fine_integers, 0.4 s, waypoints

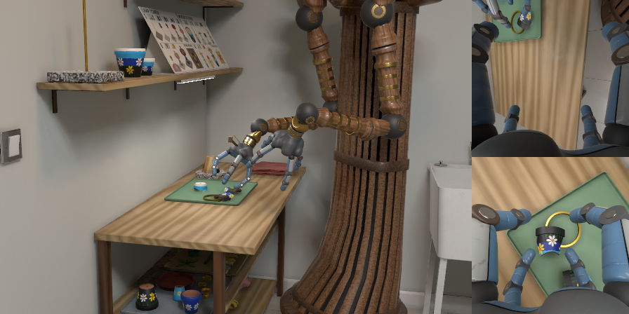R 538 -165 900, 64 11 -76, -31 -87 -38, 90, tips 0 -55 179, 55 0 179, 0 55 179, -55 0 179. L 476 146 1012, 14 -60 -79, -99 -5 -13, 195, tips 0 110 179, 110 0 179, 0 -110 179, -110 0 179. Base. Camera 1568 2061 1459, -43 -88 -18, -90 43 1
53773,-16544,89959,-26496,6307,-9168,8967,0,-5463,17890,5483,-6,17881,-23,5464,17891,-5455,-27,17893,47561,14590,101199,19050,-18905,7793,19540,0,10977,17882,10984,1,17878,1,-10985,17878,-10984,1,17878,0,0,0

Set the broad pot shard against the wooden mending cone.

53861,-16503,85210,-26679,6218,-9389,8996,0,-5464,17895,5526,-2,17888,-23,5496,17899,-5521,-26,17898,47585,14611,101182,19052,-18912,7799,19540,0,10979,17881,10987,1,17877,1,-10987,17877,-10987,1,17877,-14,-10,-1
